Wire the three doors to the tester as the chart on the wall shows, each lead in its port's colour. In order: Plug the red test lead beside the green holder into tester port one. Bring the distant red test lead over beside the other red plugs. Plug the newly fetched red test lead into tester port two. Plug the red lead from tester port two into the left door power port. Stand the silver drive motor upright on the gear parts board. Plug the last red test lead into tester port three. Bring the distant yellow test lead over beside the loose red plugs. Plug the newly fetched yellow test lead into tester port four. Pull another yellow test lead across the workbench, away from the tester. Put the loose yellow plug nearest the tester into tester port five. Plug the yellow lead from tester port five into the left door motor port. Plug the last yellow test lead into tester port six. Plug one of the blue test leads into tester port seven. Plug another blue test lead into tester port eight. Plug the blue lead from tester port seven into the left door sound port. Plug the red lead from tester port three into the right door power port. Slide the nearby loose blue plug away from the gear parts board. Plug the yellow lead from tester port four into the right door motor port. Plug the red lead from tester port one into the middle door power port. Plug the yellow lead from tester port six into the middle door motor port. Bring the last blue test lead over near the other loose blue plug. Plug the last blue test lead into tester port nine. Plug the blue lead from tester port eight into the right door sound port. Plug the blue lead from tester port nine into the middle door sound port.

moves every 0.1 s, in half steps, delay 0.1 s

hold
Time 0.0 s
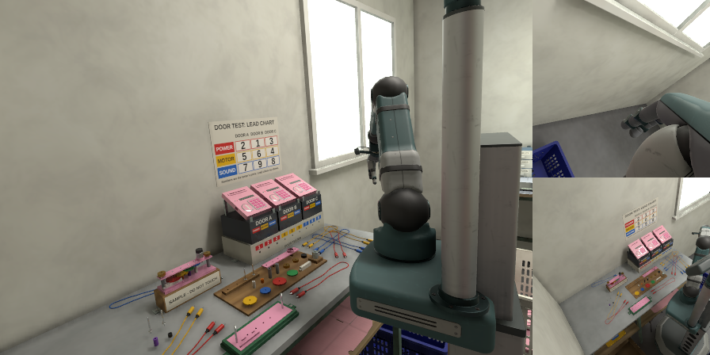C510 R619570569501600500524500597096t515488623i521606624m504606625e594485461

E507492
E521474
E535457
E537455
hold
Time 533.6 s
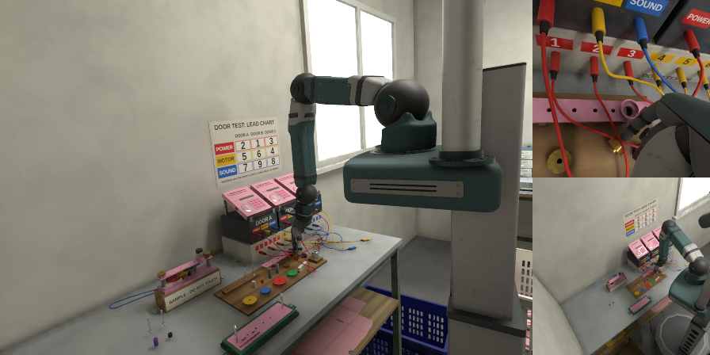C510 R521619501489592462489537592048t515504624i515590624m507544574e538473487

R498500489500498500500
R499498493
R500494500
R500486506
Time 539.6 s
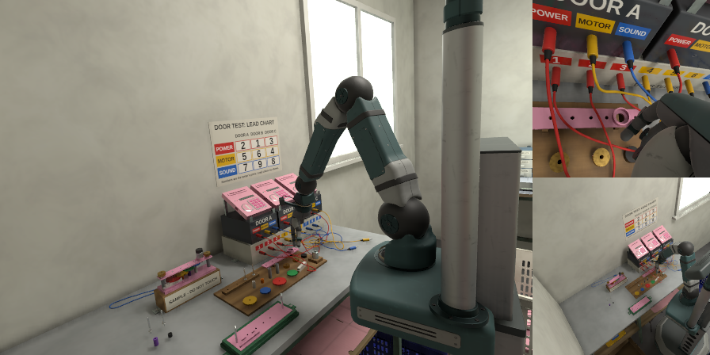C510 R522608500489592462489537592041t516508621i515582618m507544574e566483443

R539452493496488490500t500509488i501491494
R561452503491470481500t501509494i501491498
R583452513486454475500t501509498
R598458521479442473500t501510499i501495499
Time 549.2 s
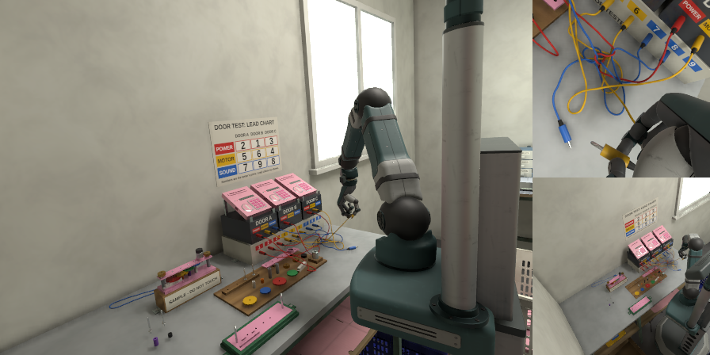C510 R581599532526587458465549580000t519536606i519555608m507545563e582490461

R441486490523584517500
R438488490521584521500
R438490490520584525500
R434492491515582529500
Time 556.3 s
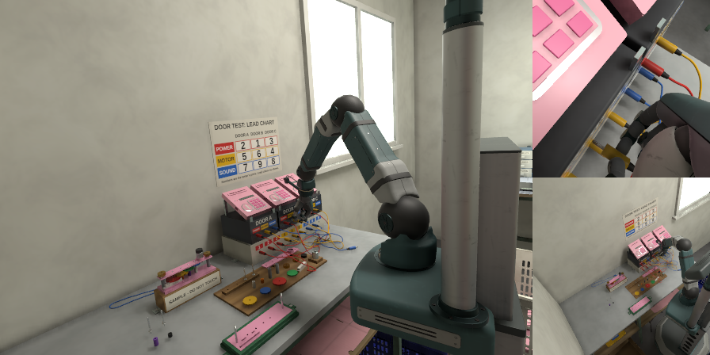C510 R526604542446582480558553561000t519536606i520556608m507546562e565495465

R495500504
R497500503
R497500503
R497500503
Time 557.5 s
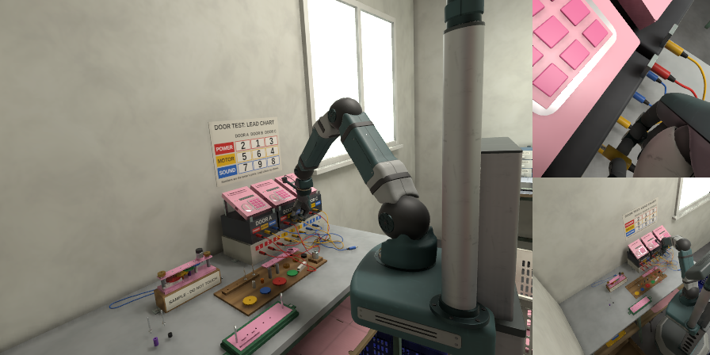C510 R524604544448582475559556558000t518536606i519556608m507545562e563497468

R486500515505500503500
R483502517508500503500
R486504515508500503500
R491500511508500503500t503519488i504481487
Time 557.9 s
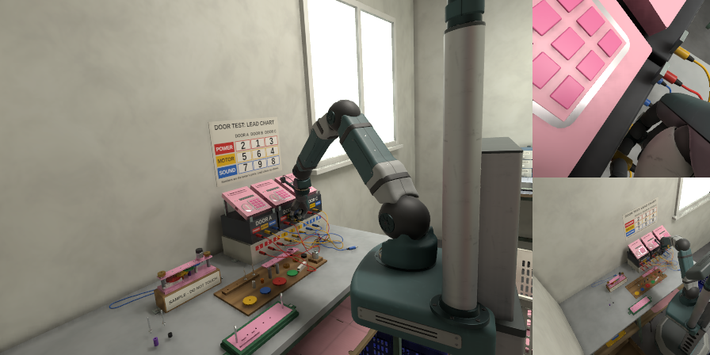C510 R523604545446582478559554560000t517536605i519556608m507545562e563497468

hold
hold
hold
R494502508t503515492i503485491
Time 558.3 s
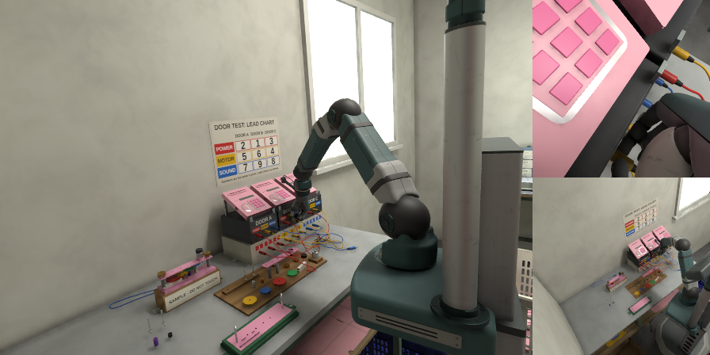C510 R522604546445582481558553561000t516536605i519556608m507545562e563497468

R495502507t501505497i501494497
R498502504t500499500i500501500
R498502501t500497500i499503500
Rt500495501i499505500
Rt501492501i499509500m500499505
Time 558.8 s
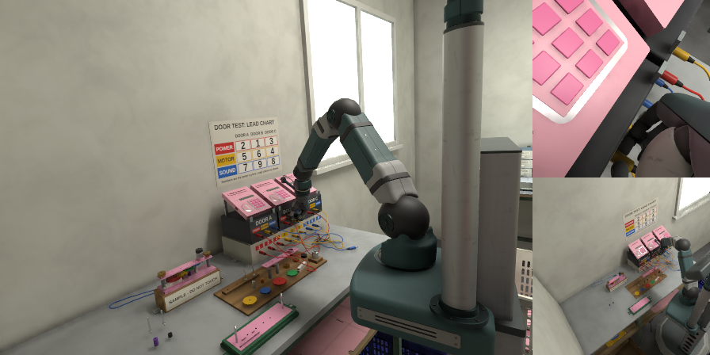C510 R522605546446582481558553562006t515532606i518560608m507545563e563497467

Rt502492501m500499506
Rt502498500i500504499m500501507
Rm500500506
Ri500499500m500500505
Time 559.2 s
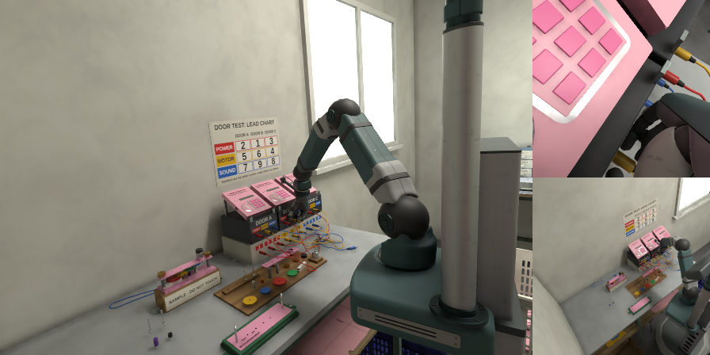C510 R522605546446582481558553562013t517528606i518566607m507544570e563497467

Rt500501500m500499504
R503500500
hold
hold
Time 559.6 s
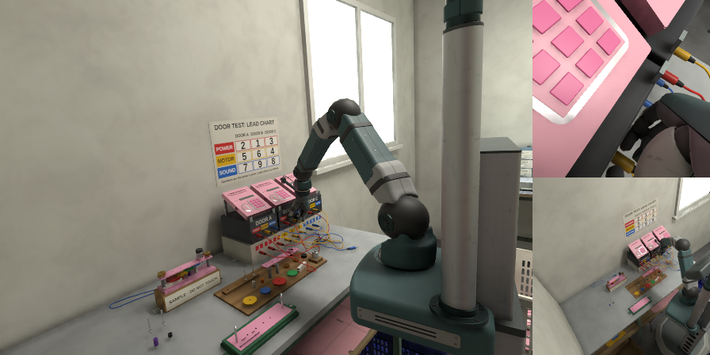C510 R523605546446582481558553562011t517528606i517565608m507543574e563497467

hold
R508488501i500499500
R518478500500504500500t500503499i500497499m500500499
R529470493500506500500t500501500i500499500m499500500
R535468485500506500500t500503499i500497499m500500499
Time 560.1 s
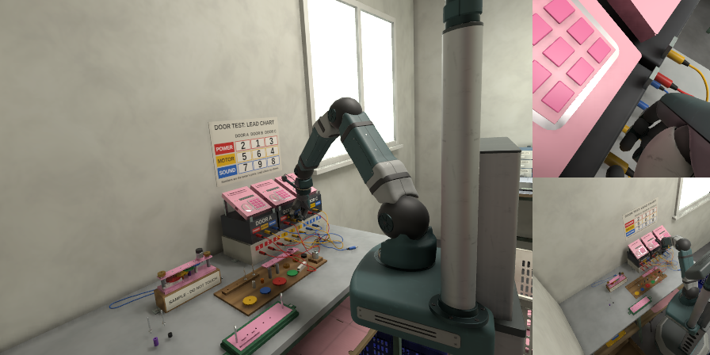C510 R526601545445582482559553561009t517530606i518564607m506543574e565495465

R540464476t500499500i500499500m500500501
R538462464t500502499i500497499m500500499
R525456444500490497500t500500501i500499500m500500501
R509450426503476495500t500502500i500498499m500500499
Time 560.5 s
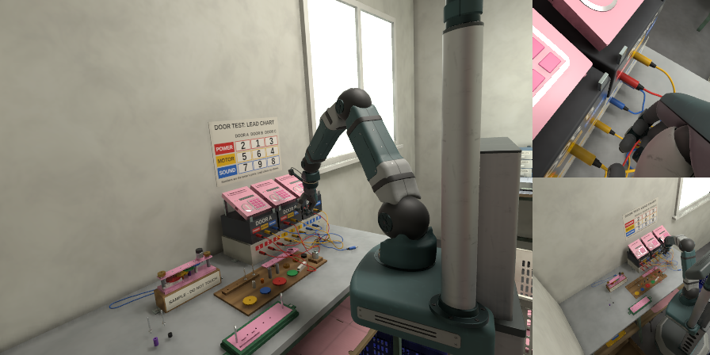C510 R533594540445582483560553560007t517531605i518562607m506543573e570488455

R498446412506466495500t500500501i500500501m500500501
R482446407506460495500t500502499i500497499m500500499
R455454406509454495500t500501500i500500501m500500501
R429464406513446497500
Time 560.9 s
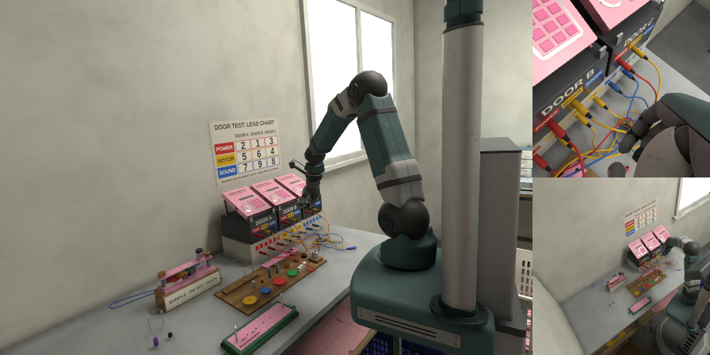C510 R532583521454585475545547576004t517533606i518560607m506543573e574481437

R407472409517442498500
R393476413518440500500i500501500
R384480415520438501500
R378482418520438501500
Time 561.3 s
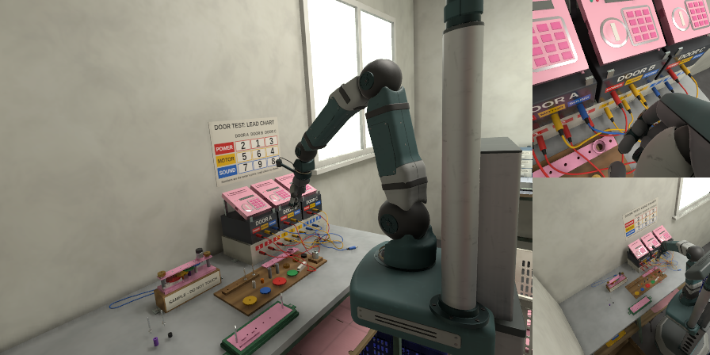C510 R514578503467589469509536593005t517533606i518562608m506543574e576479427

R373486425518440503500
R366490434517444501500
R357498449515446502500
R355502462514450501500
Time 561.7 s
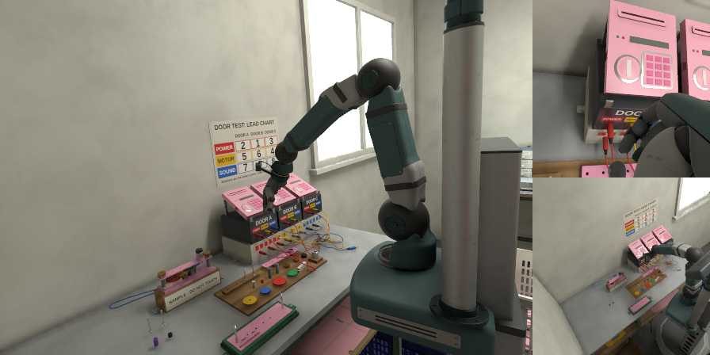C510 R486575489481593470465522591005t517533606i518562608m506543574e569480429

R356510472514456501500
R358516480513460499500
R366526492510468499500
R375534503508474501500
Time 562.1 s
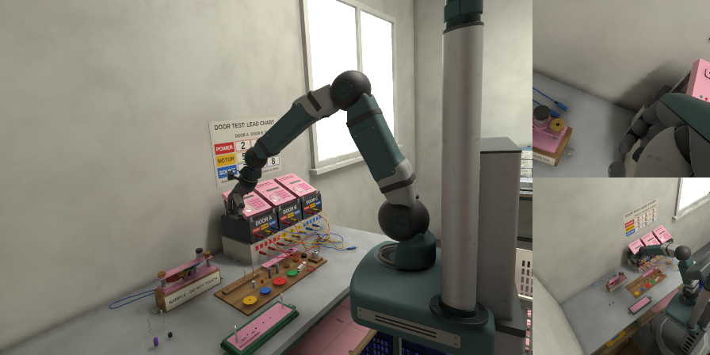C510 R459578486491596474441516579005t517533606i518562608m506543574e551486437

R387544513506482500500
R394550521504486499500
R399556527504488499500
R404558530504490499500
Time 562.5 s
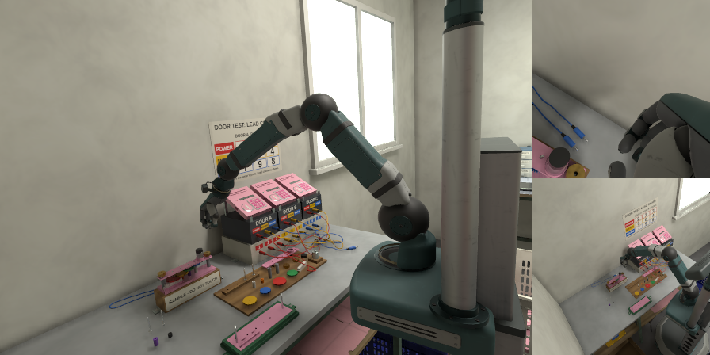C510 R440586490495597476433514573005t517533606i518562608m506543574e533499445

R420558527502494499500
R437554523502496499500
R455554521
R465558520
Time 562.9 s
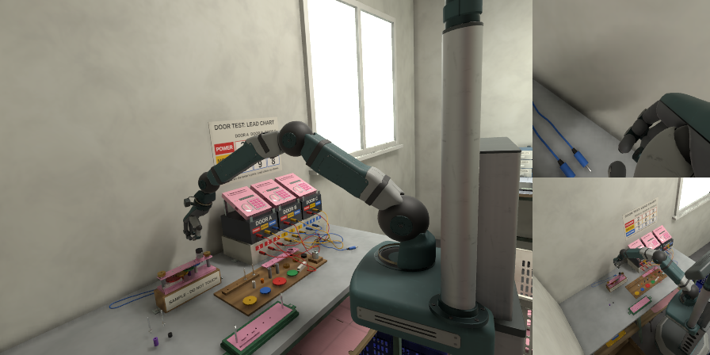C510 R425597495498597477430515569005t517533606i518562608m506543574e521514451

R473562518
R479562516
R486554515
R491542511
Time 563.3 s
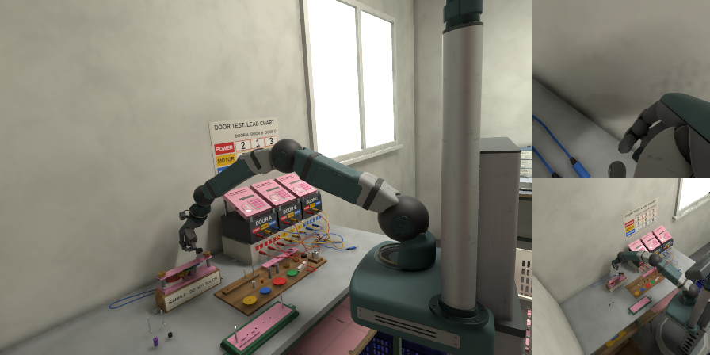C510 R419610499498597477430515569005t517533606i518562608m506543574e516525454

R495522507
R498508501
hold
hold
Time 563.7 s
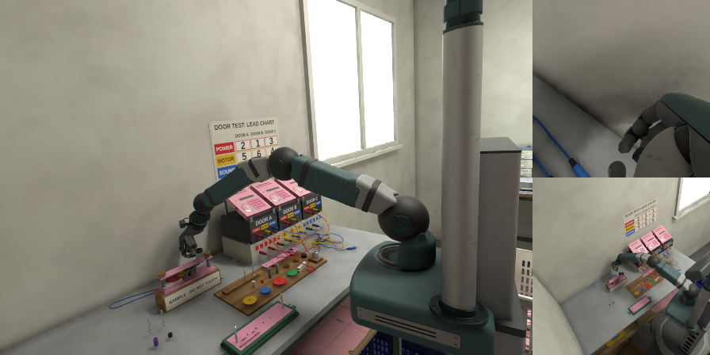C510 R418614500498597478430514570005t517533606i518562608m506543574e515527455

R492508494503496500500
R484518485503492500500
R475530477503488497500
R471534472505484496500
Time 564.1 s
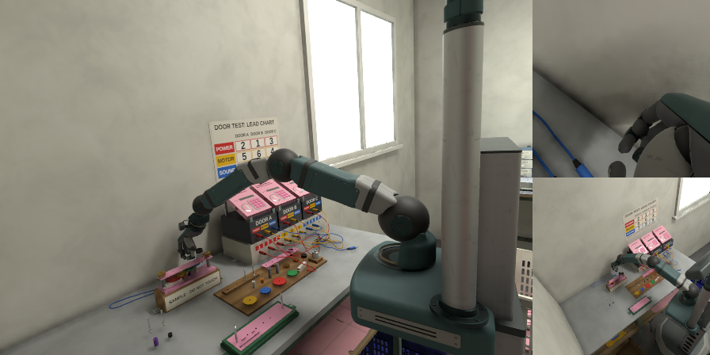C510 R416617498499598479427514567005t517533606i518562608m506543574e513531454

R469538471505482496500
R469536471506484498500
R472534474504486499500
R479532479503490500500
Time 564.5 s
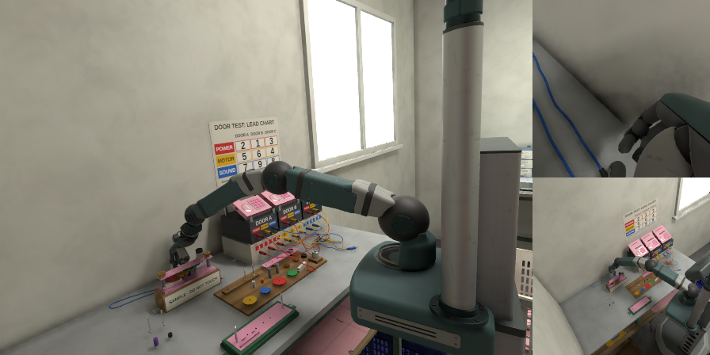C510 R410625492504598483420514558005t517533606i518562608m506543574e508540452

R487532485502494499500
R492530491
R496524495
R499516498501500502500
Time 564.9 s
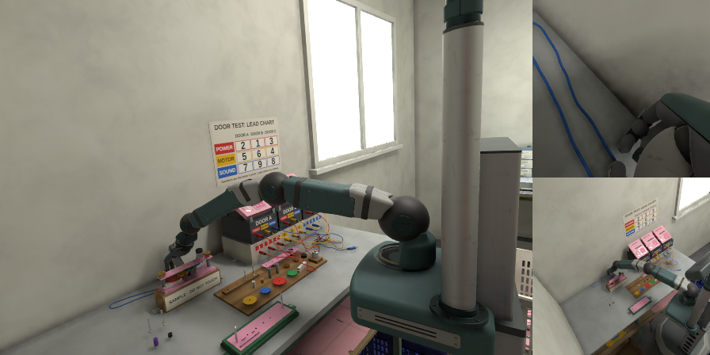C510 R407631490506598484418514555005t517533606i518562607m506543574e506546451

R500510500
R500510500500500500500
hold
R502510499i499502502
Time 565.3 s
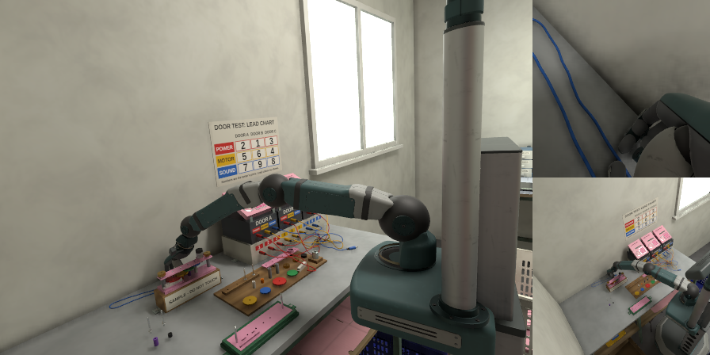C510 R407632490504599484417512555004t517533606i518560606m506543574e506546451

hold
Ri499502503
Rt500504500i500498502
Ri500497502
Ri500496501
Rt500502500i500496501
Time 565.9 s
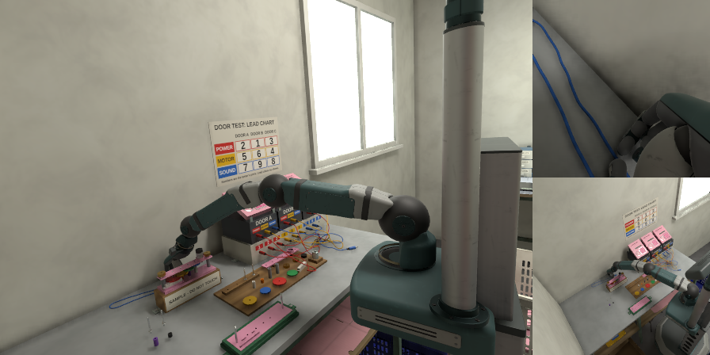C510 R407632490504599484417512555000t517536606i519557607m507543574e506546451

Rt500502500i500496501
Ri500496501
Rt500502500i500496500
Rt500504500i500496500
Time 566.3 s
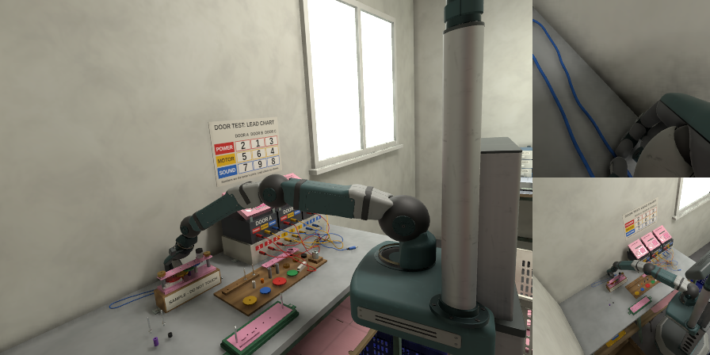C510 R407632490504599484417512555000t517538606i519553607m507543574e506546451

hold
Rt500504500i500496500
Rt500502499i500499500
Rt501504497i501496498m500500497
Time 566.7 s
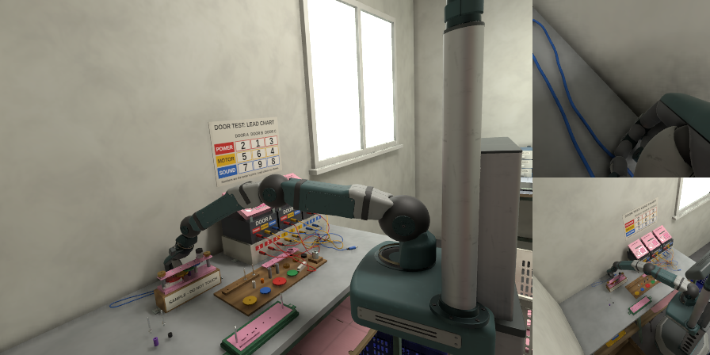C510 R407632490504599484417512555000t517539607i519552608m507543574e506546451

hold
Rm500500497
Rm500500497
Rm500500497
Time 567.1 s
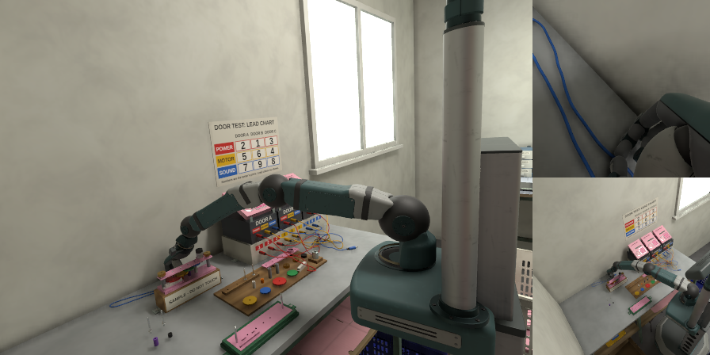C510 R407632490504599484418512555000t518539607i519552607m507543570e506546451

Rm500500497
Rm500500497
R503508497m500500497
R503504497
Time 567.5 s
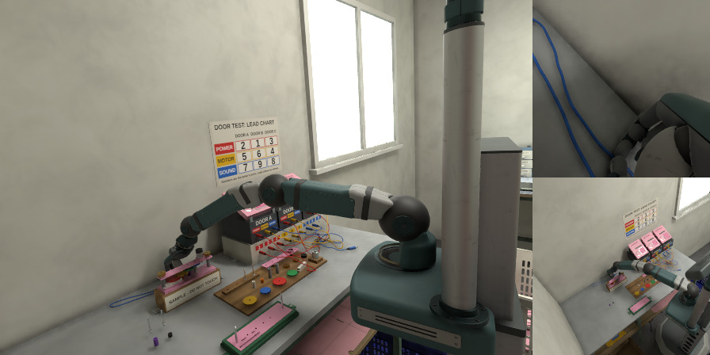C510 R407632490504599484417512555000t518539607i519552607m507543567e506546451

R505498496m500501498
R505490496
R502482499
R500470500
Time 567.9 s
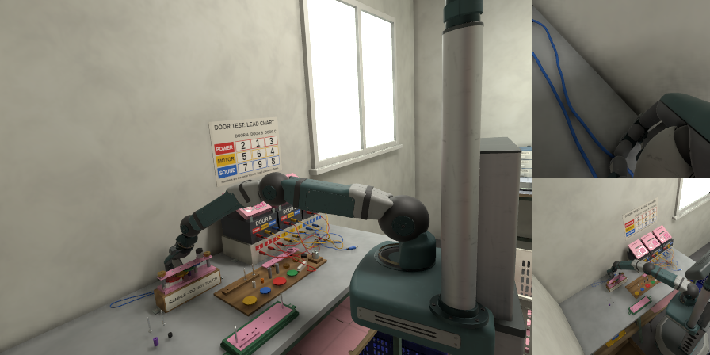C510 R408629489505599484418513555000t518539607i520552608m507544565e507544451

R500460500
R500460500t500504499i500497499
R502468499t500503499i500498499m500500502
R500482500
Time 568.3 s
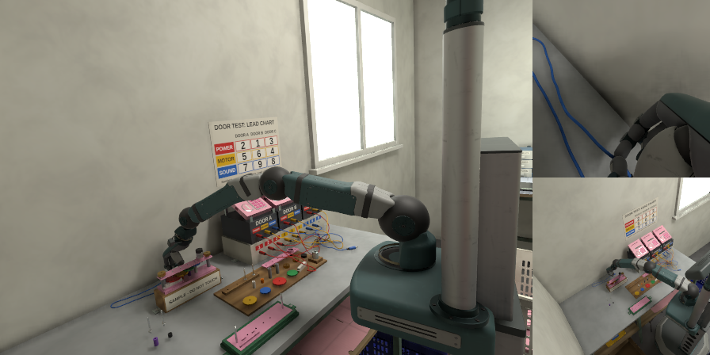C510 R408623489505599484418513555000t517539607i519552608m507544565e508539451

Rm500500502
R500500500m500500502
hold
hold
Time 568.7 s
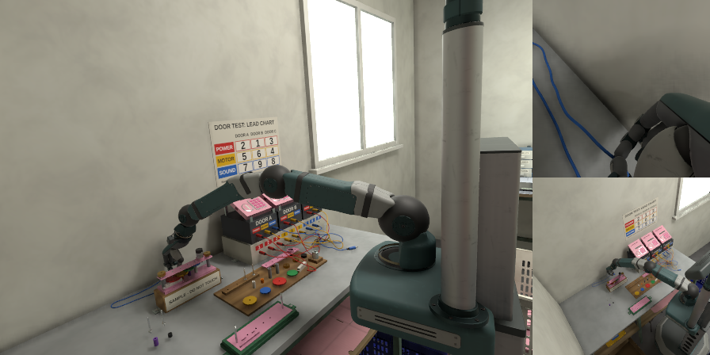C510 R407622489505599484418513555000t517539607i519552608m507544568e508539451

R504494505
R509484508
R516466515501502502500
R524450522501506502500
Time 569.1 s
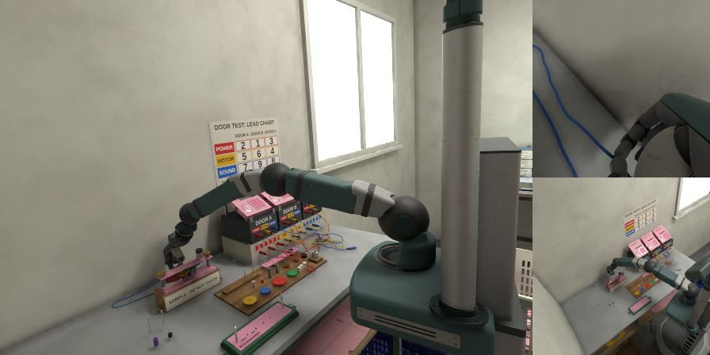C510 R409618491505599484418513556000t517539607i519552608m507544568e509535451

R529440528500506503500
R532438531501506502500
R532438531501506502500
R531438526501506502500
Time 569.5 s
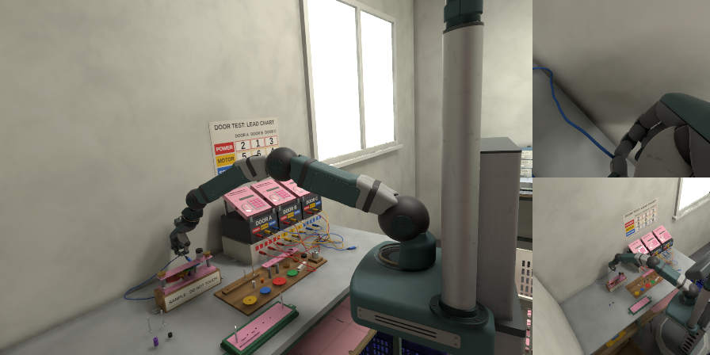C510 R416604497502599485421510560000t517539607i519552608m507544568e515524452

R532432528503506503500
R532428528503506503500
R535422528503506503500
R538416528503506503500
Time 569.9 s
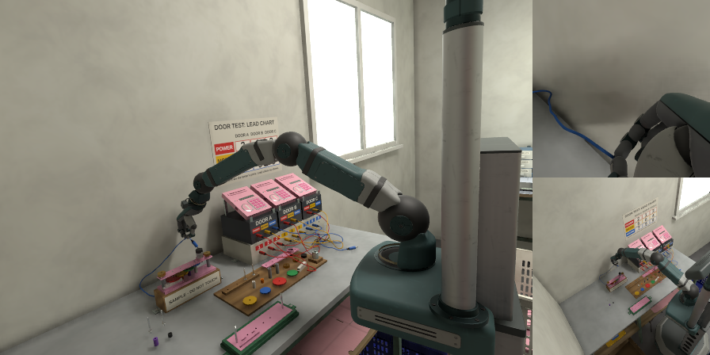C510 R422591502499599486423507563000t517539607i519552608m507544568e522514452

R539410527501508504500
R538408525502508506500
R537408524504506505500
R534406521504504505500
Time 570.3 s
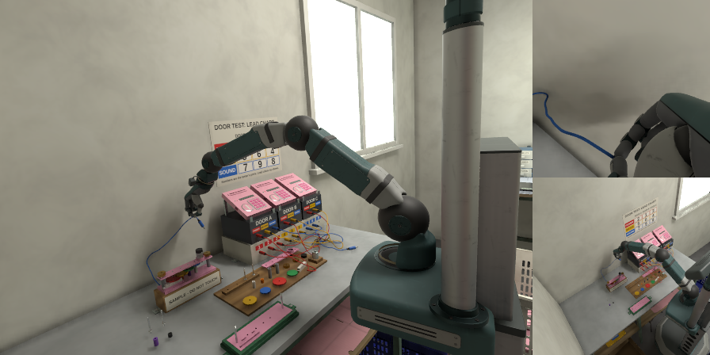C510 R431569508493599489426502567000t517539607i519552608m507544568e531504450

R533406516504504505500
R533404514504504507500
R531402508505504509500
R528402505505504509500
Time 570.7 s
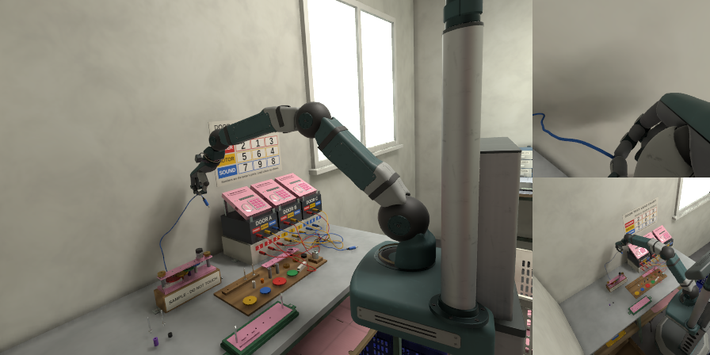C510 R436552510488599492428497569000t517539607i519552608m507544568e539496447

R525400502507502508500
R524400500507502508500
R523404499508502509500
R521410500505502509500
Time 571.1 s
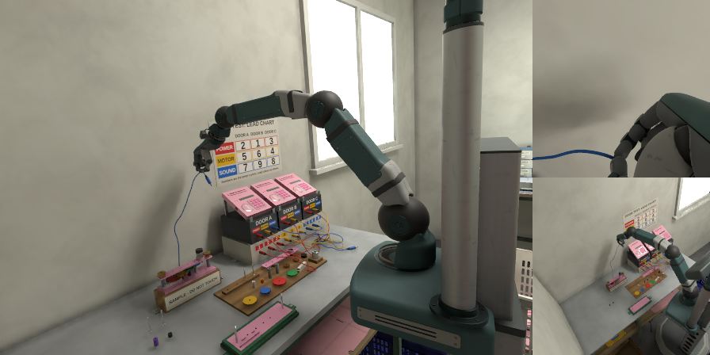C510 R441531510482598497430489570000t517539607i519552608m507544568e546491443

R517428498505502506500
R511450498504500505500
R506472500
hold
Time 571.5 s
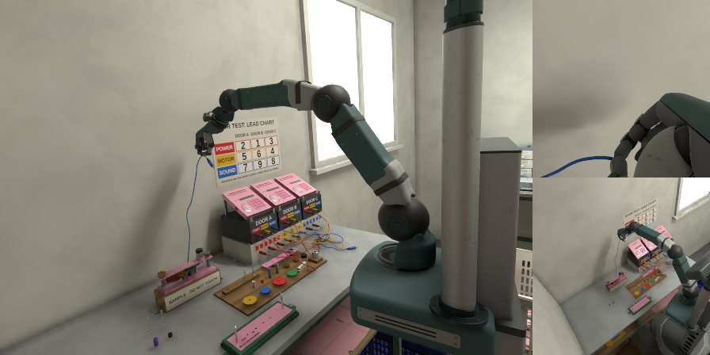C510 R443519510478598500430484570000t517539607i519552608m507544568e549489442

hold
hold
hold
hold
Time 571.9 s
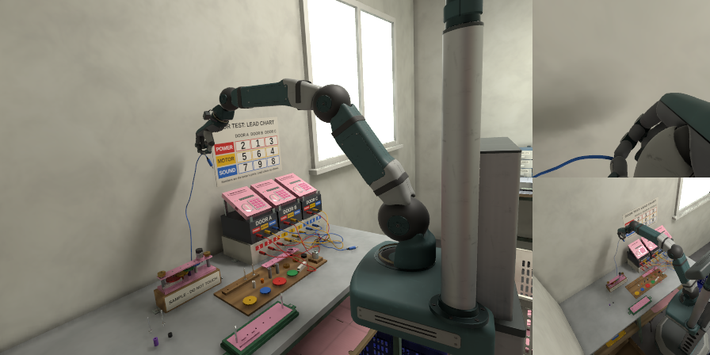C510 R443519510478598500430484570000t517539607i519552608m507544568e548489442

hold
hold
hold
hold
